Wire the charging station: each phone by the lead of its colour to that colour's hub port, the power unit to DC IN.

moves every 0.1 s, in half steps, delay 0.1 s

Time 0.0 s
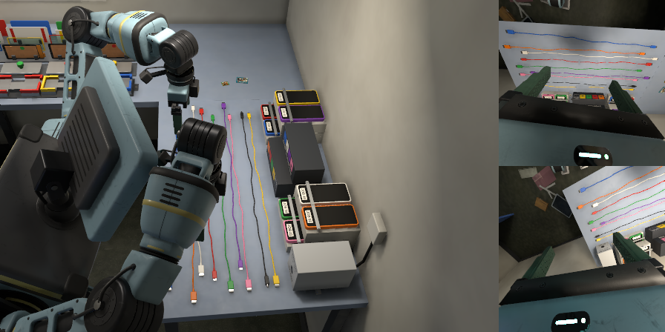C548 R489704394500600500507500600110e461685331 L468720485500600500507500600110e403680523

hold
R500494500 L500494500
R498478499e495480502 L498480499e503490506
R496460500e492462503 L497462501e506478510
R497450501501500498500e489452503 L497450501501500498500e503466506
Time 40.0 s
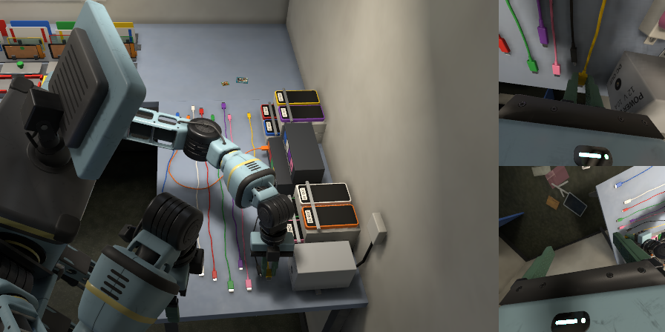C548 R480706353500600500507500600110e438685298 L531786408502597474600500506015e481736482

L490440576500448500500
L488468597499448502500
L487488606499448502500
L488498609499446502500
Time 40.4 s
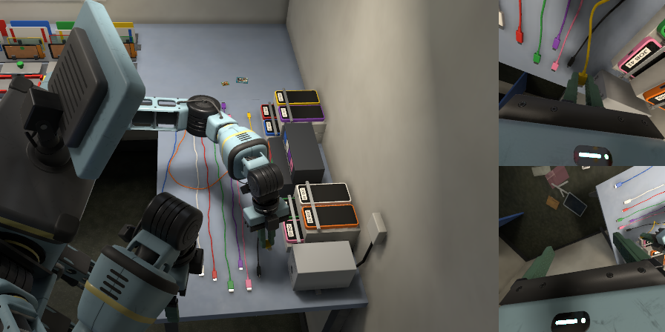C548 R480706353500600500507500600110e438685298 L528775428513596477588500548015e479731506

L486502608502446501500
L488500609502448501500e465492585
L490498610500448500500
L490498610500446500500
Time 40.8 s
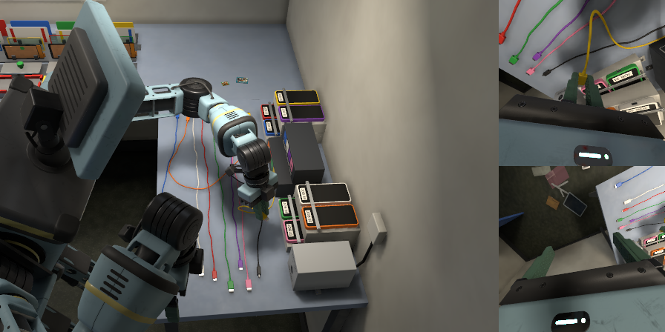C548 R480706353500600500507500600110e438685298 L526775452521596484562500578015e471730525

L490500610499446502500
L493498609499448502500
L494500610502448501500
L498508607502448501500e456492549
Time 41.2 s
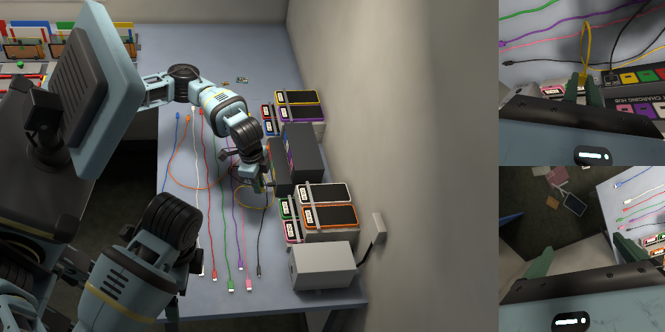C548 R480706353500600500507500600110e438685298 L524775476525597493527500596015e461730539

L505520599500448500500e461494540
L514538577500454500500
L521552551502464501500
L521550529503478499500
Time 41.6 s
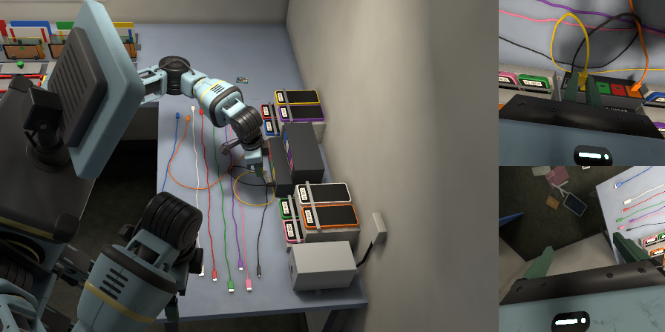C548 R480706353500600500507500600110e438685298 L527782493526597501494500600015e456731544

L515540515501490498500
L510524507
L507512504
L504502500500500500500
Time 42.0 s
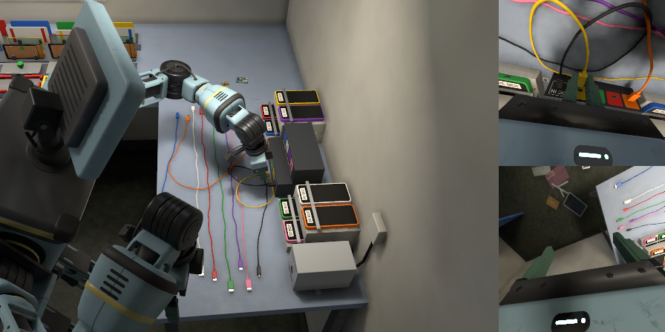C548 R480706353500600500507500600110e438685298 L530788495526596503489500599015e456734543

hold
hold
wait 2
L505500503
L511500506
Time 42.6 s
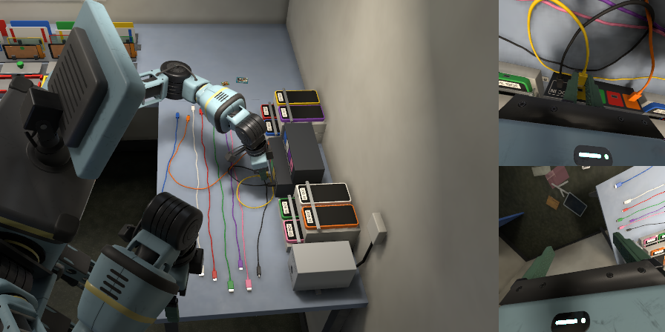C548 R480706353500600500507500600110e438685298 L530788495526597503489500599015e456734543

L512500504499500497500
L512500502
L514500503
L519500503
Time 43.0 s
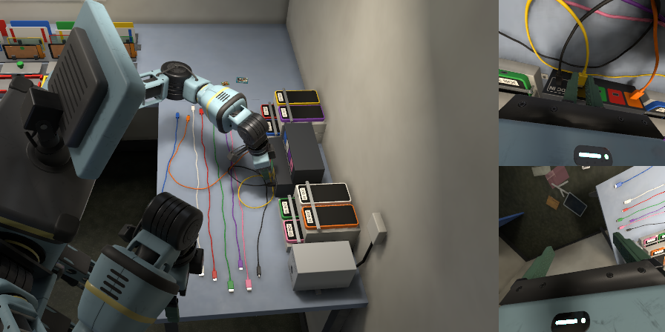C548 R480706353500600500507500600110e438685298 L532788496527596503489500599015e457734542

L523502503502500496500
L529502504501500494500
L529502506
L522502505
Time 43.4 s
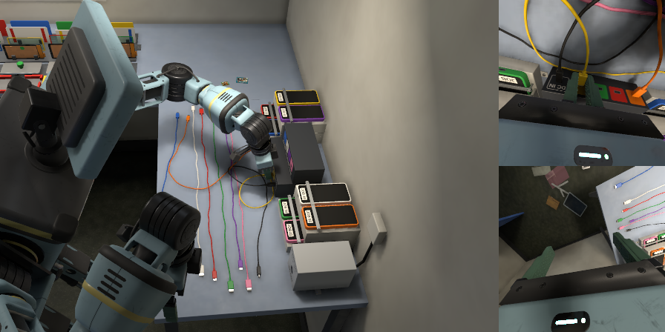C548 R479705353500600500507500600110e438685298 L534788496527596503489500599015e458734541

L510502503500498496500
L502500501500498500500
L499500502
hold
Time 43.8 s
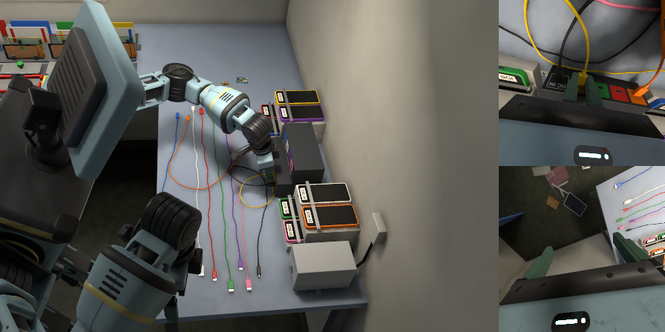C548 R480706353500600500507500600110e438685298 L534788496526597503489500599015e458734541

L500500500500500500500
hold
hold
L500500500500500500510
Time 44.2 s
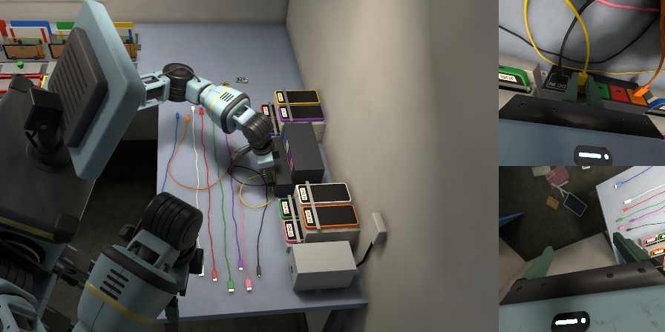C548 R480706353500600500507500600110e438685298 L534788496526597503489500599015e458734541

L500500500500500500507
hold
hold
L498498499
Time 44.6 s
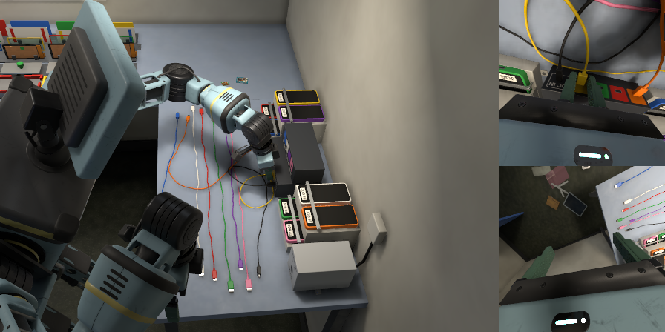C548 R480706353500600500507500600110e438685298 L534788496526597503489500599022e458734541

L496484500
L490464502500496500500
L477442509500480500500e493472514
L466432523500464500500
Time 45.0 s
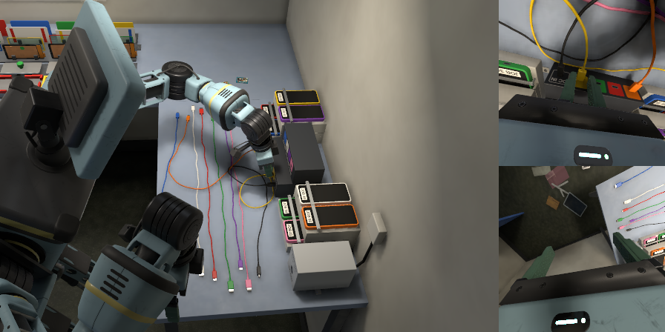C548 R480706353500600500507500600110e438685298 L532781496526597504483500599022e457731543

L453454550500454500500
L445486575500448500500
L445504588500446500500
L446510591499448502500
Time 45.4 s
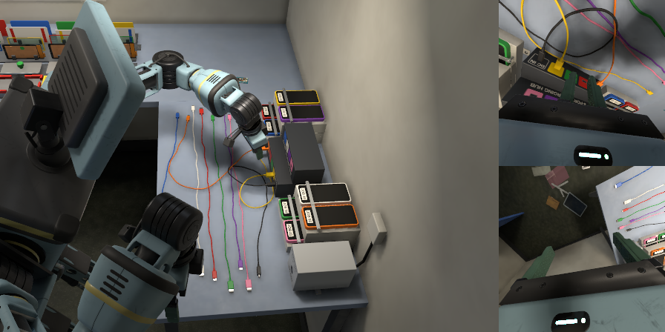C548 R480706353500600500507500600110e438685298 L521775511523596513448500586022e448728551

L445512588499448502500
L445512588500448500496
L444510590502448501500
L444510590502446501500
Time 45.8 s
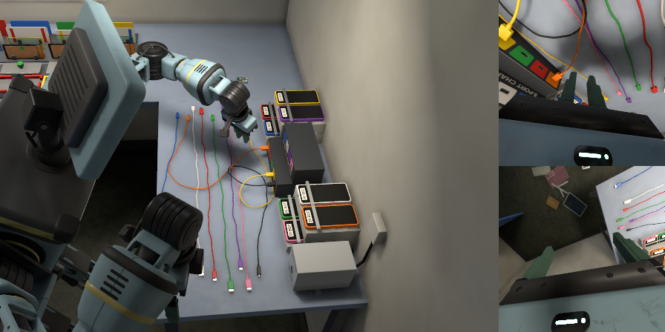C548 R480706353500600500507500600110e438685298 L509778530516597521419500559018e434726559

L445512588500446500500
L445512588500448500500
L445514588500448500500
L446516587500448500500
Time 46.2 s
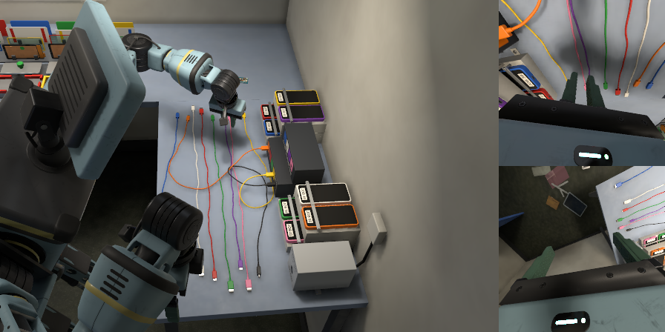C548 R480706353500600500507500600110e438685298 L498781550507597525403501523018e422723564

L448520581500450500500
L455522573500456500500
L461518561500468500500
L469514547500482500500
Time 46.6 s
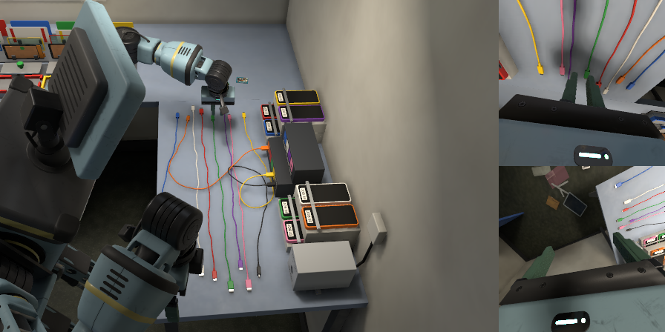C548 R480706353500600500507500600110e438685298 L488785566498597526400501491018e413720566

L481510528500492500500
L494508512
L500506504
hold
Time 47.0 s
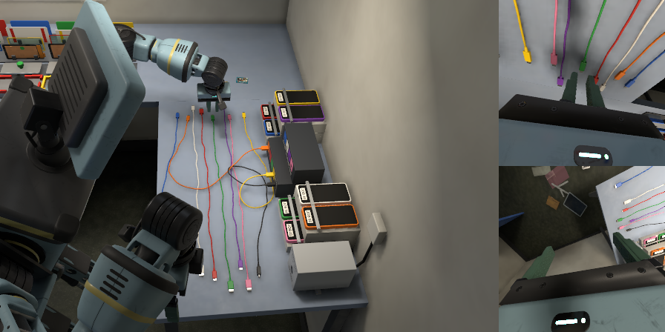C548 R480706353500600500507500600110e438685298 L485787570497597525401501487018e411719566

hold
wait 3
L503498499
hold
hold
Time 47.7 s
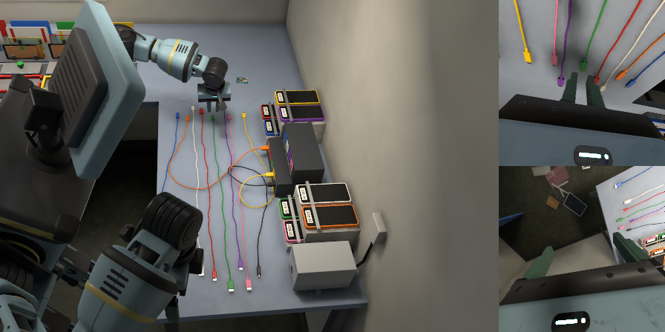C548 R480706353500600500507500600110e438685298 L486787569497597525401501488018e412719566

hold
L498526499501500503500
L498548499
L498550499
L499536502
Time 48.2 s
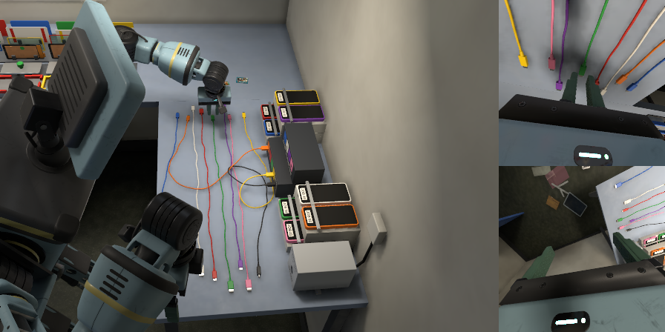C548 R480706353500600500507500600110e438685298 L485793569496597526401499488018e413721566

L499522502
L500512500500500500482
L501506498
hold
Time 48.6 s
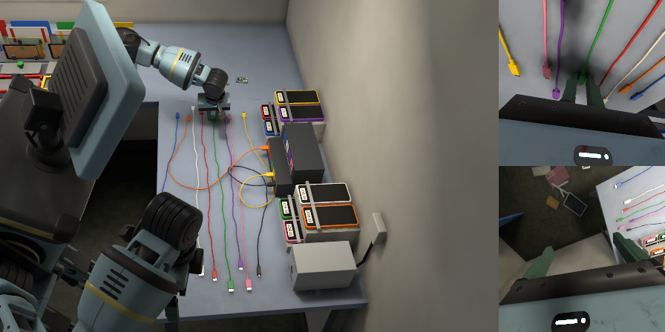C548 R480706353500600500507500600110e438685298 L485797569496597526401499488012e414722566

hold
L501500498
L504484493500502500500
L509464482499506497500
L520440458498520499500
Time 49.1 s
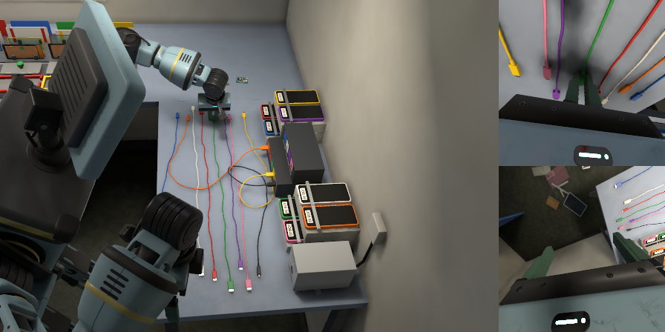C548 R480706353500600500507500600110e438685298 L486795568497597526401500489011e414721566

L529428432500534500500
L541442404500542500500
L548464387500546500500e554514488
L550480377499548502500e566514482
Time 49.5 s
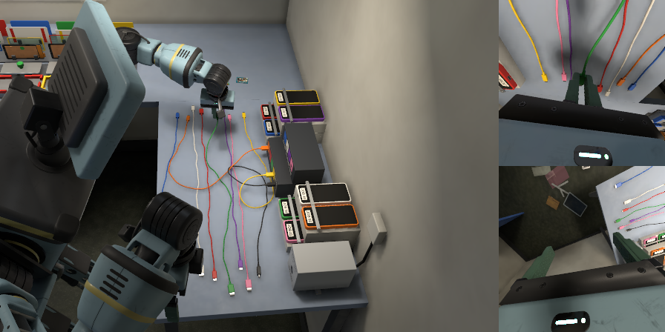C548 R480706353500600500507500600110e438685298 L493782552504597525401500514011e420723564

L551488376500550500500
L550492375500550500500
L550492375500548500500
L551490373500548500500
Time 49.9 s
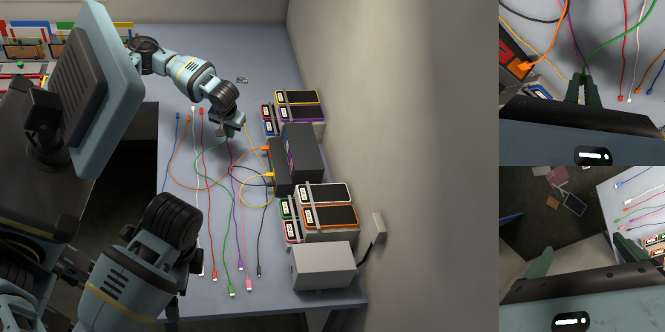C548 R480706353500600500507500600110e438685298 L503779525513597523413500549011e437727558

L552490374500548500500e586512448
L552490374497548501500
L550490375497548501500
L548492374500550500500
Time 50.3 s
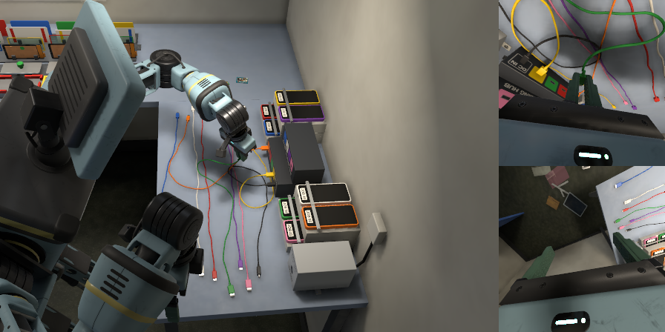C548 R480706353500600500507500600110e438685298 L514777498519597516436500577011e455730545

L550492375501550498500e572502423
L553498377498548499500e567500420
L556508385498546499500e558504420
L550534413500540500500
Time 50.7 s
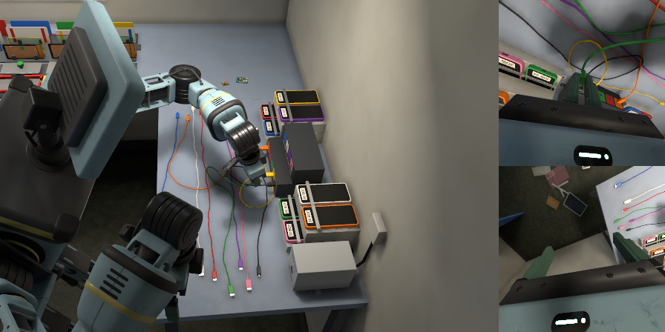C548 R480706353500600500507500600110e438686298 L525776471524597508468500595011e469731528

L544552446499532497500
L531556475498520499500
L521542491498510499500
L513524498
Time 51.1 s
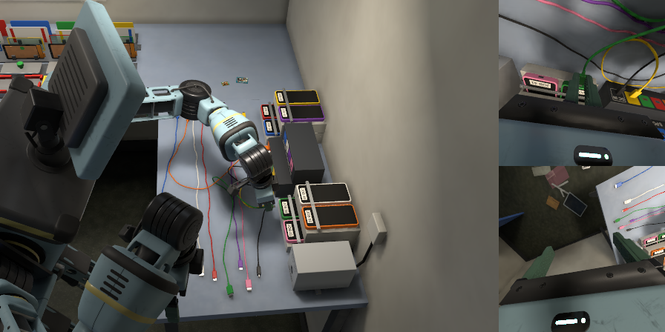C548 R480706353500600500507500600110e438685298 L533786460525597503488500599011e473735520

L506512501
L504504502
hold
hold
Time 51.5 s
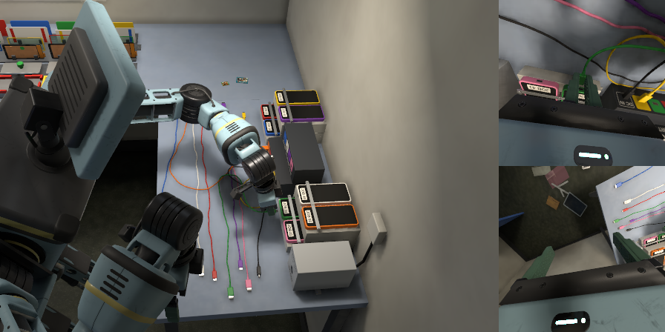C548 R480706353500600500507500600110e438685298 L535788460526597503489500599011e473736520

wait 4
L497500501
hold
hold
hold
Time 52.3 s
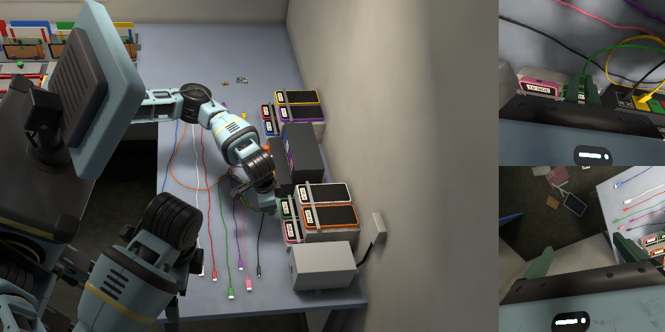C548 R480706353500600500507500600110e438685298 L534788460526597503489500599011e473736520

L503500504503500499500
L505498507
L508498506
L510500503
L512500502
